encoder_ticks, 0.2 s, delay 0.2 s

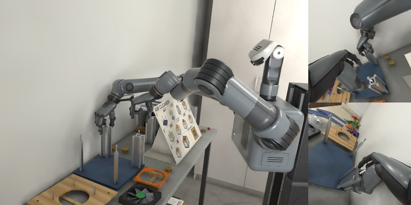R joints 77 63 -70 79 106 -54 -21, 706 -224 153, 1 0 -100, 67 74 1, 31, tips 16 14 124, 26 79 125, 6 44 75, -13 40 66. L joints 124 37 -101 109 76 -58 96, 543 -134 254, 7 -5 -100, -98 19 -8, 31, tips 17 -13 124, 26 -79 125, 6 -43 74, -13 -40 67. Torso joints 636. Base. Camera 515 1078 697, -3 -96 -29, -100 1 6
2924,2769,1248,2942,3252,1438,1809,31,16,14,124,26,79,125,6,44,75,-13,40,66,3463,2472,898,3289,2912,1391,3143,31,17,-13,124,26,-79,125,6,-43,74,-13,-40,67,636,0,0,2048

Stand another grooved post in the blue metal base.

2975,2795,1244,2947,3283,1397,1815,33,16,13,124,26,80,125,6,44,75,-13,40,66,3464,2472,899,3289,2913,1390,3143,31,16,-13,124,26,-79,125,6,-44,74,-13,-40,67,636,0,0,2048
